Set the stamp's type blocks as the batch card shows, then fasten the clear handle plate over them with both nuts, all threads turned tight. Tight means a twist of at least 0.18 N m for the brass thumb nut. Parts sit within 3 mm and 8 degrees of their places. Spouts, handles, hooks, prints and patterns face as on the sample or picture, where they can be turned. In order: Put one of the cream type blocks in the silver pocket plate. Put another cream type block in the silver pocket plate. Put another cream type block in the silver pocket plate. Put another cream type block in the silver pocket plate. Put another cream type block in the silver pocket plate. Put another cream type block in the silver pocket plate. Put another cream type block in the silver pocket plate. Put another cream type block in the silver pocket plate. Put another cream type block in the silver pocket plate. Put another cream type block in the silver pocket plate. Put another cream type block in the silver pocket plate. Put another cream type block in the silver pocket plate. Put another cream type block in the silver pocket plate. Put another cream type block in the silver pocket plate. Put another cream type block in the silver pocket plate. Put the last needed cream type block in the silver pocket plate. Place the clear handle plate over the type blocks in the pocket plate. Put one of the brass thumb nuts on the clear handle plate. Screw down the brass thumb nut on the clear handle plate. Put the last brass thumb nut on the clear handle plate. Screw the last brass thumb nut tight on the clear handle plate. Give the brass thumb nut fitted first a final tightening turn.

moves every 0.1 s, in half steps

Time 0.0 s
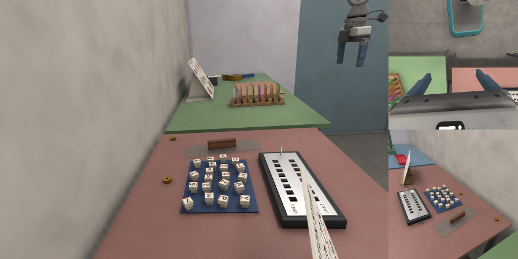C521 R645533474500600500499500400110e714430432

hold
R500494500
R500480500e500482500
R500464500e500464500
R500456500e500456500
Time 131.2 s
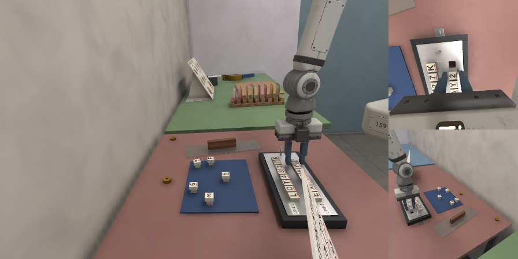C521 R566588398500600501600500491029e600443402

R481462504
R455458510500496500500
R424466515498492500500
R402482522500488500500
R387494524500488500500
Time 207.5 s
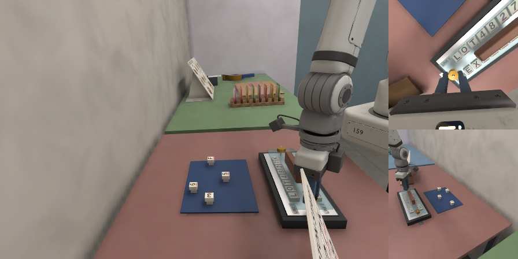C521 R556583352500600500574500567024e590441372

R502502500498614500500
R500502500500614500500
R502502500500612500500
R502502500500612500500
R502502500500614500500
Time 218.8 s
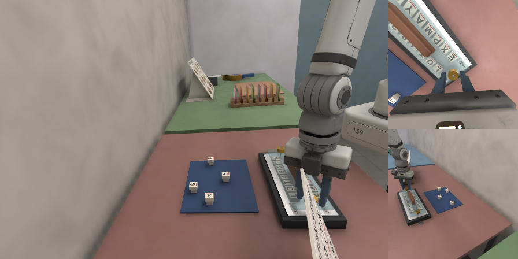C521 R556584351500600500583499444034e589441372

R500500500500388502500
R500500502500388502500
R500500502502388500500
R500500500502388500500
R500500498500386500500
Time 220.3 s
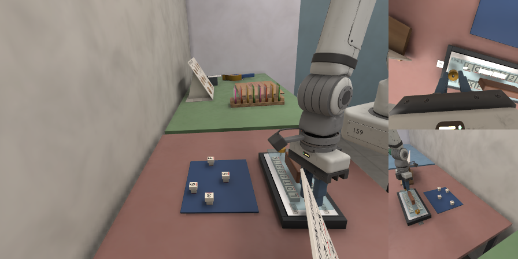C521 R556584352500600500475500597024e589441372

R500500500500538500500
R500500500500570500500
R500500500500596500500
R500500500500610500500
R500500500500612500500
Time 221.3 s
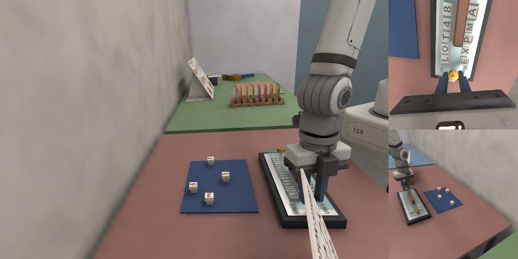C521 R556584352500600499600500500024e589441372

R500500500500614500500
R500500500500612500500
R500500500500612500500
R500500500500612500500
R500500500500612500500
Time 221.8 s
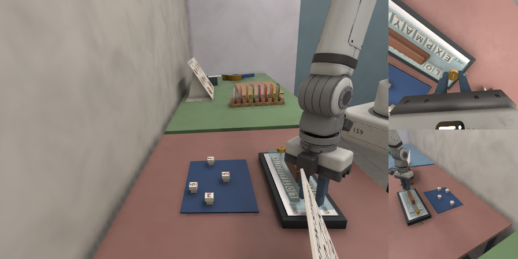C521 R556584352500600500550500414024e589441372

R500500500498612500500
R500500500498614500500
R500500500500614500500
R500500500500612500500
R500500500498612500500
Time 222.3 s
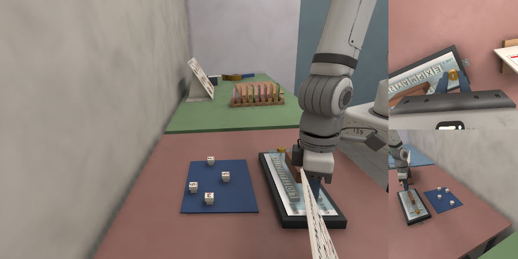C521 R556584352500600500450500413024e589441371

R500500500498612500500
R500500500500612500500
R500498500500612500500
R500498500500614500500
R500498500500614500500
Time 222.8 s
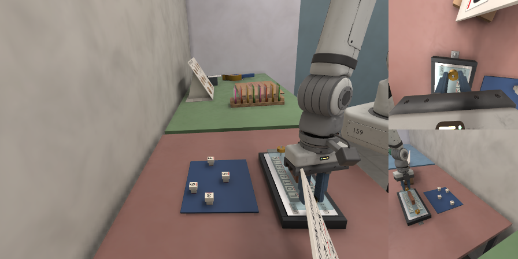C521 R556584352500600500400500500024e589441372

R500498500500612500500
R500498500500608500510
R500498500500582500500
R500498500500552500500
R502500500500526500500
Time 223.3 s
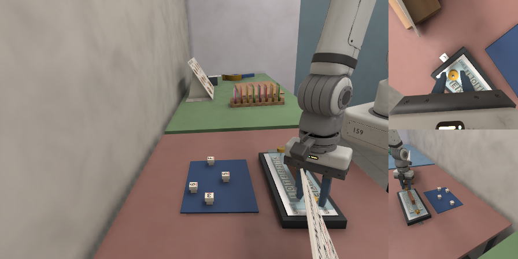C521 R556584352500600500424500565034e589441372

hold
R500500500
hold
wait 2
R500500500500484500500
R500500500500464500500
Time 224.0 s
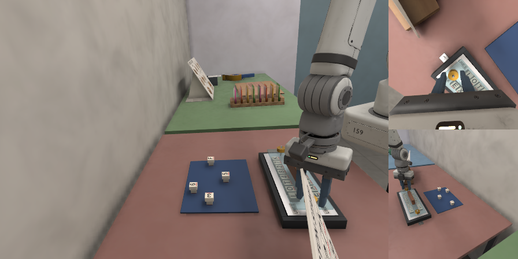C521 R556584352500600500424500565034e589441371

R500500500500434500500
R500498500500410500500
R502498500500398500500
R502500500500396500500
R500500500500396500500
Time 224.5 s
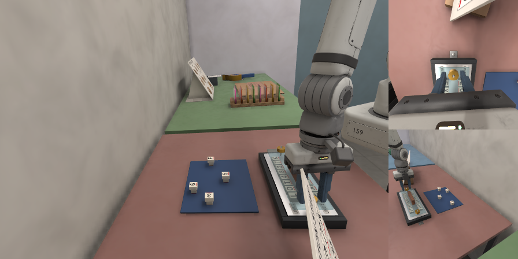C521 R556584352500600500400500491034e589441371

R500500500500394500500
R500500500500394500500
R500500500500396500500
R500500500500396500500
R500500500500396500500
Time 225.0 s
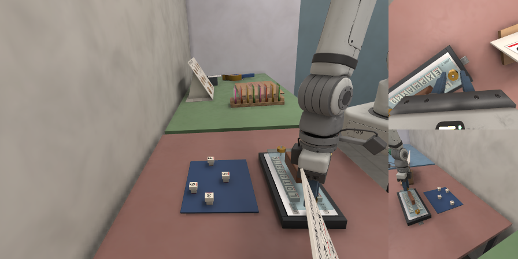C521 R556584351500600500452500413034e589441372

R500500502500396500500
R500500500500396500500
R500498500500396500500
R500498500500396500500
R500500500500394500500
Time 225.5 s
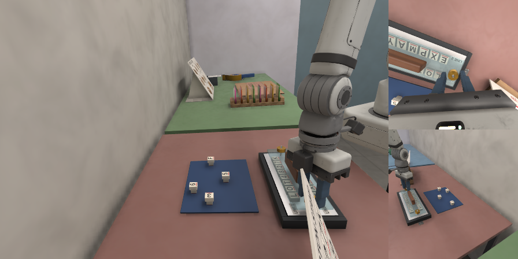C521 R556584352500600499544499410034e589441372

R500500500502394500500
R500500500501396502500
R500500500500396500500
R502500500500396500500
R500500500500396500500
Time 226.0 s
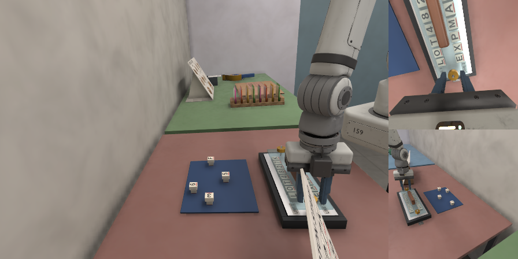C521 R556584352500600500599500486034e589441372

R500498500500396500500
R500498500500396500500
R500500500500396500500
R500500500500396500500
R500500500500394502500
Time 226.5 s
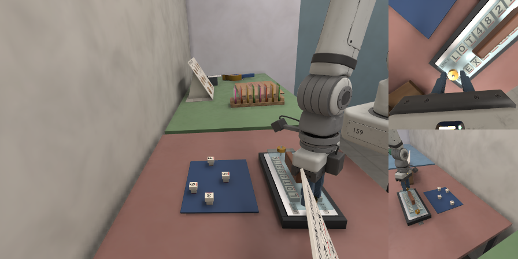C521 R556584351500600500567500574034e589441372

R500500500500394502500
R502500500500396500500
R500500500500400500466
R500500502500422500500
R500498502500450500500
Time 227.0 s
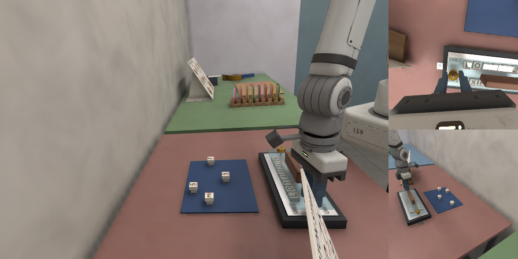C521 R556584352500600500484500599026e589441372

R500498500500474500500
R500498500500494500500
R500500500500516500500
R500500500500538500500
R500500500500568500500
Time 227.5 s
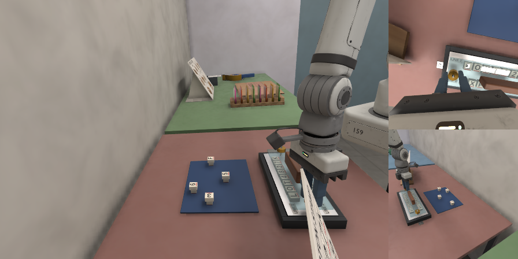C521 R556584352500600500486500599025e589441372

R500500500500596500500
R500500500500610500500
R500500500500612500500
R500500500500612500500
R500500500500612500500
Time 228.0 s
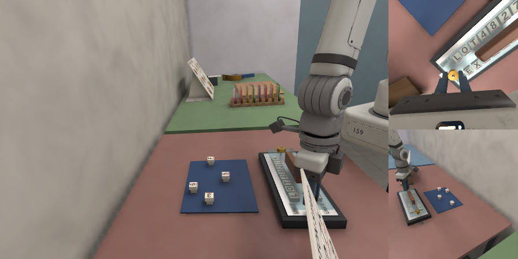C521 R556584352500600500574500567025e589441372

R500500500500614500500
R500500500500614500500
R500500500498612500500
R500500500498612500500
R500500500500612500500
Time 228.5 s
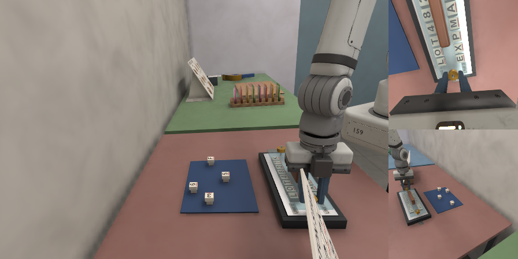C521 R556584351500600500595500470025e589441372

R502500500500612498500
R502500500498614500500
R502500500498614500500
R502500500499612498500
R502500500499612498500
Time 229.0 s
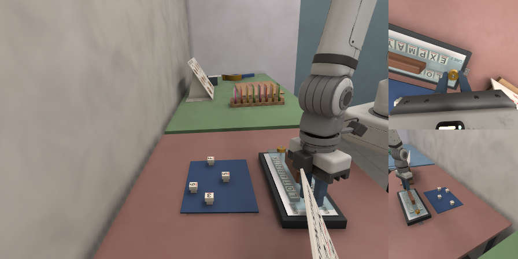C521 R556584352500600500522500402025e589441371

R500500500498612500500
R500500500498612500500
R500500500498614500500
R500500500500614500500
R500500500500612500500
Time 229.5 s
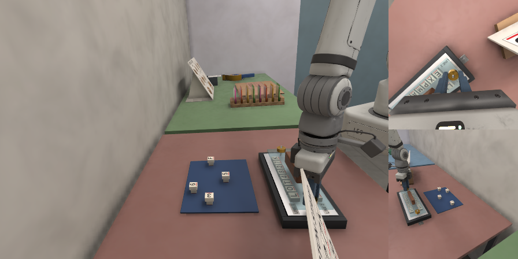C521 R556584352500600500426500433025e589441371

R500500500500612500500
R500498500500612500500
R500498500500612500500
R500498500500612500500
R500498500500608500510
